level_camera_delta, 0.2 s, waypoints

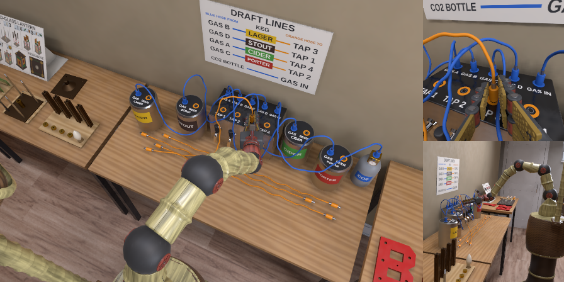R 107 1228 876, 9 29 95, 100 -5 -8, 17. Base. Camera 2242, -5 85 53, 100 6 0

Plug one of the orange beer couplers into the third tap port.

R499517498496500501483 B500500500
